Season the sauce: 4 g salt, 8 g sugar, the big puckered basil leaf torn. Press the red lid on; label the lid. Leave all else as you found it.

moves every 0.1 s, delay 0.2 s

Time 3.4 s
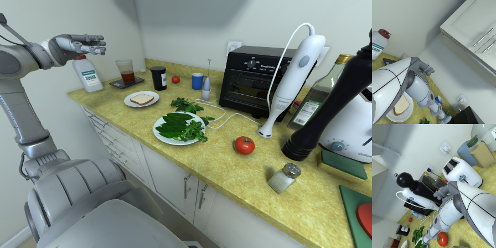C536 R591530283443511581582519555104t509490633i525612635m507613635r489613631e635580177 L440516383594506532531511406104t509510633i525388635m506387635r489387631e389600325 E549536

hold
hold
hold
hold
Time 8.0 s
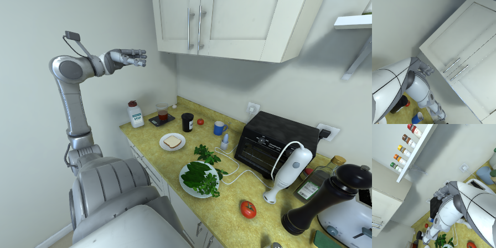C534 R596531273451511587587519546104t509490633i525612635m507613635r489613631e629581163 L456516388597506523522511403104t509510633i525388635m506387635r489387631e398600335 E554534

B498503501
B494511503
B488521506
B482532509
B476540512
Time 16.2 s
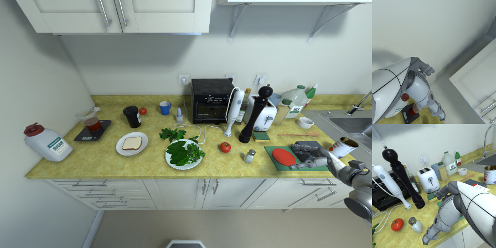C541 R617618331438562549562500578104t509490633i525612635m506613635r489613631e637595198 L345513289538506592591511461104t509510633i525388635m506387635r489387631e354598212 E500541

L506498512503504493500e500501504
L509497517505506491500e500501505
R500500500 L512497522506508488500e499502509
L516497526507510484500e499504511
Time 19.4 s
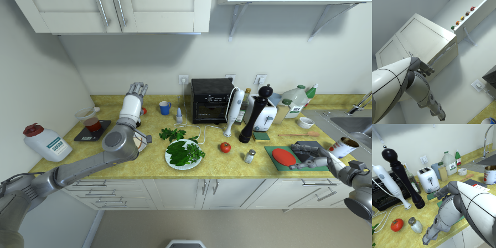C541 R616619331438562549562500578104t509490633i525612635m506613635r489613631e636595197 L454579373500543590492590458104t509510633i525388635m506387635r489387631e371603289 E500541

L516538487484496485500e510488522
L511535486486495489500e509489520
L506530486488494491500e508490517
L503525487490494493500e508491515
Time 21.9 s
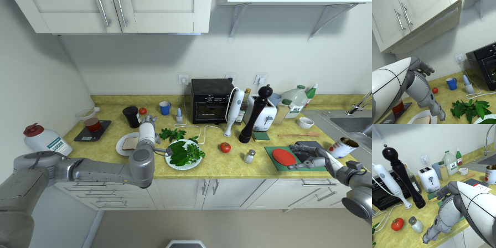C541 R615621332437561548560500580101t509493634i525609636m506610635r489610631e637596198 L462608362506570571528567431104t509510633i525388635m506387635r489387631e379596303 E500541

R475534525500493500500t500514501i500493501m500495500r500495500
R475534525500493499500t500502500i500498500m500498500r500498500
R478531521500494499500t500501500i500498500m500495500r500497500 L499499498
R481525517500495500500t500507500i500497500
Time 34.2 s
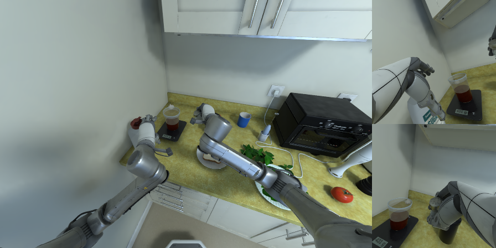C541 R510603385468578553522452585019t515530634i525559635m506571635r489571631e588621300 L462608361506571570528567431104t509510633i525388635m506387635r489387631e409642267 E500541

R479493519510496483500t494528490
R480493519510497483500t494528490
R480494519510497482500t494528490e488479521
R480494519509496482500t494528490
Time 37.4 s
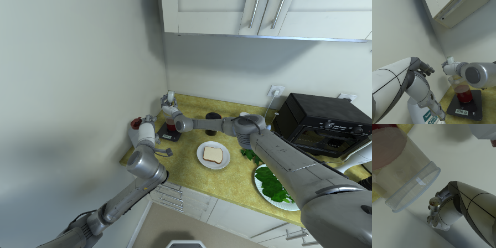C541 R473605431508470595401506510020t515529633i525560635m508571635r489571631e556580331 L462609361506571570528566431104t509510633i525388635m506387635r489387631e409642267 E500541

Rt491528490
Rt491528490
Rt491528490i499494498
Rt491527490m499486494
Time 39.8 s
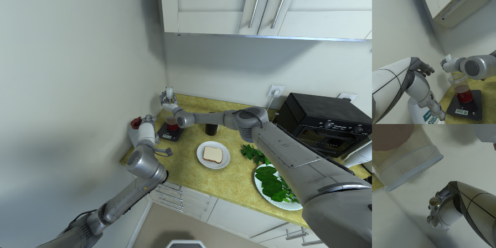C541 R472602432503465594401514508019t515530633i525560635m507571635r488571630e556576332 L462608361506571570528566431104t509510633i525388635m506387635r489387631e409642267 E500541

R502521496t490527490
R501522496t490527490i499495498
R500477499t490527490r501494498e503485503
R500475500500500500500t490527490
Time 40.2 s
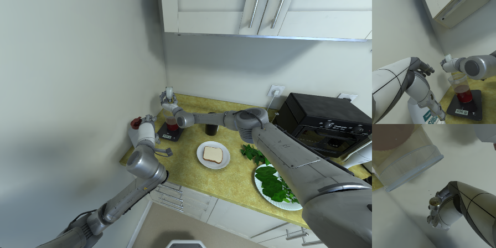C541 R473602432503465594401514508020t515530633i525560635m507571635r488571630e557577332 L462608361506571570528567431104t509510633i525388635m506387635r489387631e409642267 E500541

R501520497t490527490
R501523497t490527490
R501477499t490527490m499485493
R501475499t490527490r500494498
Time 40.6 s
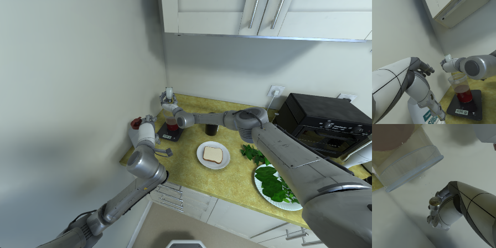C541 R473602432503465594401514508020t515530633i525560635m507571635r489572630e557577332 L462608361506571570528566431104t509510633i525388635m506387635r489387631e409642267 E500541

R501520497t490527490
R501522497t490527490
R501478499t490527490e503486504
R501476499t490527490
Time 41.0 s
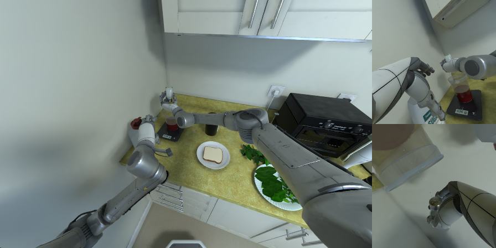C541 R472602432503465594401514508019t515530633i525560635m507571634r489572630e557577332 L462608361506571570528567431104t509510633i525388635m506387635r489387631e409642267 E500541

R501520497t490527490
R500522497t490527490
R501476499t490527490
R501475499t490527490
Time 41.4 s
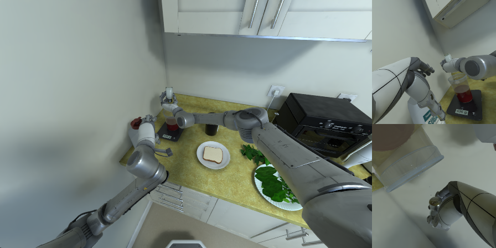C541 R473602432503465594401514508019t515530633i525560634m507571634r489572630e556577332 L462608361506571570528567431104t509510633i525388635m506387635r489387631e409642267 E500541

R501521497t490527490
R500522497t490527490e488512497
R501477499t490527490e505486503
R501476499t490527490e505486503
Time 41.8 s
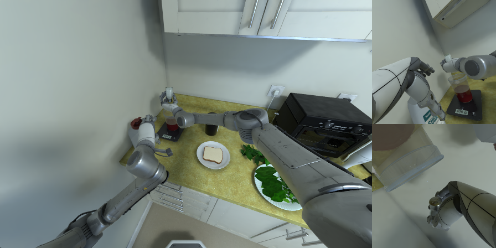C541 R472602432503465594401514508019t515530633i525560634m507571634r489572630e556577332 L462608361506571570528566431104t509510633i525388635m506387635r489387631e409642267 E500541

R501522497t490527490e489514496
R500542497t490527490e480525494
R501524498t490527490
R501503499t490527490
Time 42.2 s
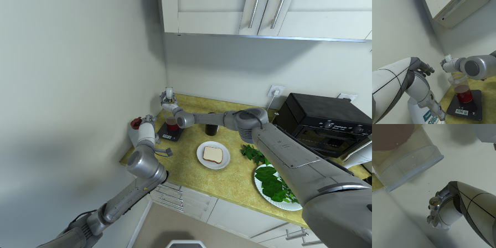C541 R472604432503465594401514508019t515530633i525560634m507571634r489572630e555578332 L462608361506571570528567431104t509510633i525388635m506387635r489387631e409642267 E500541

Rt490527490
Rt490527490
Rt490527490
Rt490527490
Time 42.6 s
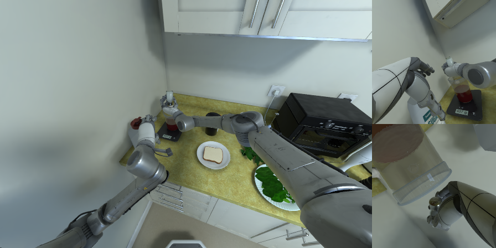C541 R473605432503465594401514508019t515530633i525560634m507571634r489572630e555579332 L462608361506571570528567431104t509510633i525388635m506387635r489387631e409642267 E500541

Rt490527490
Rt490527490
Rt490527490
Rt490527490
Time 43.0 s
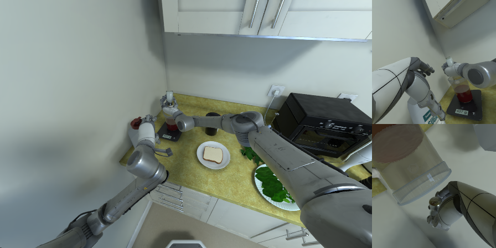C541 R473605432503465594401514508019t515530633i525560634m507571634r489572630e555579331 L462608361506571570528566431104t509510633i525388635m506387635r489387631e409642267 E500541

Rt490527490
Rt490527490r501495499
Rt490527490
Rt490527490
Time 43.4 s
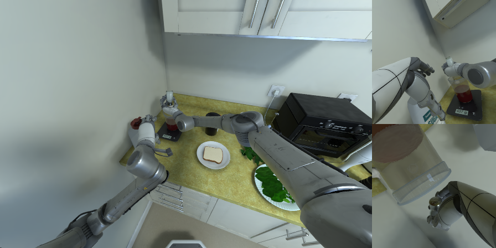C541 R473605432503465594401514508019t515530633i525560634m507571634r489572630e555579331 L462608361506571570528566431104t509510633i525388635m506387635r489387631e409642267 E500541

Rt490527491m499484493
Rt490527491
Rt490527491
Rt490527491
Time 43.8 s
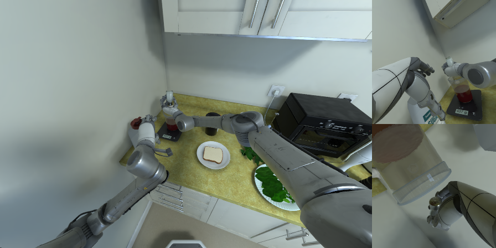C541 R473605432503465594401514508020t515530633i525560634m507571634r489572631e555579331 L462608361506571570528566431104t509510633i525388635m506387635r489387631e409642267 E500541

Rt490527490
Rt490527490
Rt490527490
Rt490527491
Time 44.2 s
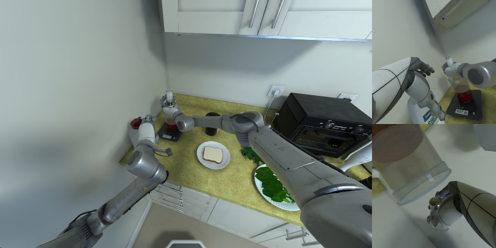C541 R473605432503465594401514508019t515530633i525560634m507571634r489572631e555579331 L462608361506571570528566431104t509510633i525388635m506387635r489387631e409642267 E500541

Rt490527491r500494498
Rt490527491
Rt490527490
Rt490527490
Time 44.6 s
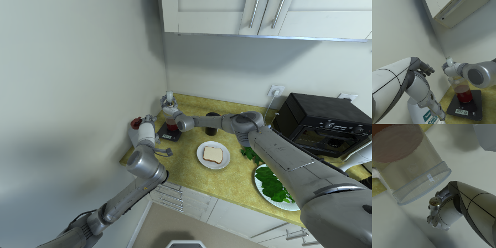C541 R473605432503465594401514508020t515530633i525560634m507571634r489572630e555579331 L462608361506571570528566431104t509510633i525388635m506387635r489387631e409642267 E500541

Rt490527490
R501495498t490527490
R501472498t490527491
R501451498t490527491
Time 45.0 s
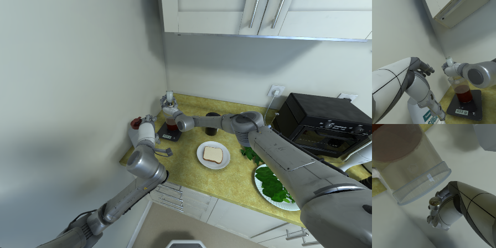C541 R473605432503465594401514508019t515530633i525560634m507571634r489572630e555578332 L462608361506571570528566431104t509510633i525388635m506387635r489387631e409642267 E500541

R501479498t490527490
R501526498t490527490
R500515498t490527490
R500472500t490527490e506483503
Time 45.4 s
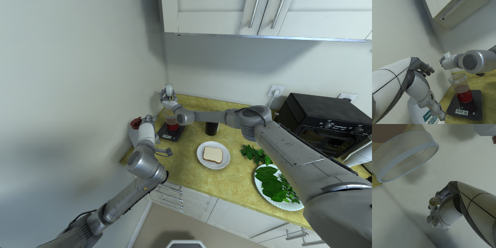C541 R472600432503466594401514508019t515530633i525560634m507571634r489572630e557576333 L462608361506571571528567431104t509510633i525388635m506387635r489387631e409642267 E500541

R502482499t490527490e502489503
R502525496t490527490e488514496
R501515496t490527490e492510498
R500472499t490527490e506485503
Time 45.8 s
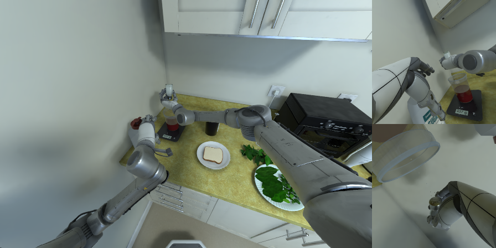C541 R473600432503465594401514508019t515530633i525560634m507571634r489572630e557576333 L462608361506571571528567431104t509510633i525388635m506387635r489387631e409642267 E500541

R501482500t490527490
R501526497t490527490
R500514497t490527490
R500472499t490527490
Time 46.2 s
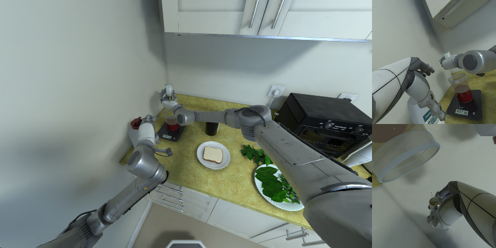C541 R473600432503465594401514508019t515530633i525560634m507571634r489572630e557576332 L462608361506571570528567431104t509510633i525388635m506387635r489387631e409642267 E500541

R502482499t490527490
R502525497t490527490
R501515497t490527490e491507499
R500471499t490527490e505482504
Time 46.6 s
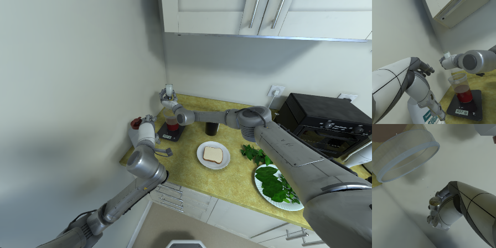C541 R473597432503466594401514508019t515530633i525560634m507571634r489572630e559574333 L462608361506571571528567431104t509510633i525388635m506387635r489387631e409642267 E500541

R501482499t490527490
R501526497t490527490
R501515497t490527490
R500472499t490527490
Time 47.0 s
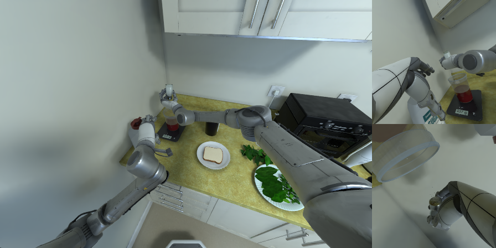C541 R473600432503466594401514508019t515530633i525560634m507571634r489572630e557576332 L462608361506571571528567431104t509510633i525388635m506387635r489387631e409642267 E500541

R501483499t490527490
R501525497t490527490r501495499
R501515497t490527490e493506498
R501471499t490527490e507482504
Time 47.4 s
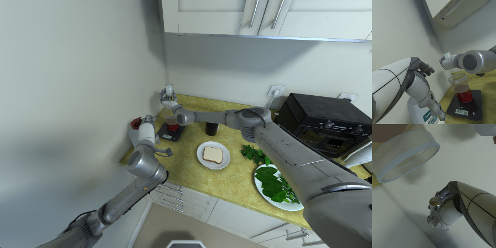C541 R472600432503466594401514508019t515530633i525560634m507571634r489572630e557577332 L462608361506571571528567431104t509510633i525388635m506387635r489387631e409642267 E500541

R501482499t490527490e501490503
R501525497t490527490
R500515497t490527490
R501472499t490527490
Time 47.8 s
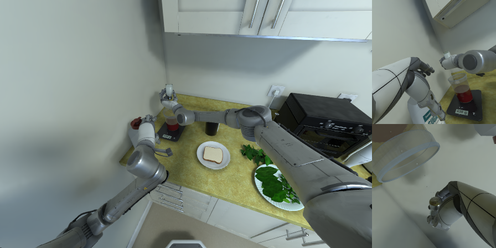C541 R473600432503466594401514508019t515530633i525560635m507571634r489572631e557576332 L462608361506571571528567431104t509510633i525388635m506387635r489387631e409642267 E500541

R502483499t490526490
R501528497t490527490
R500541497t490527491
R500518499t490527491
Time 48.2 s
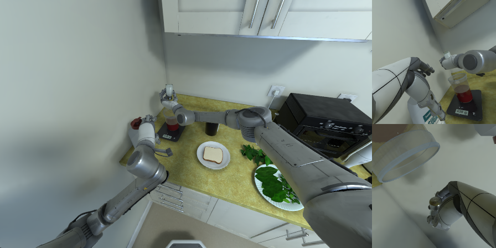C541 R473600432503466594401514508019t515530633i525560634m507571634r489572631e557577332 L462608361506571571528567431104t509510633i525388635m506387635r489387631e409642267 E500541

R501501499t490527491
Rt490527491
Rt490527490
Rt490527490
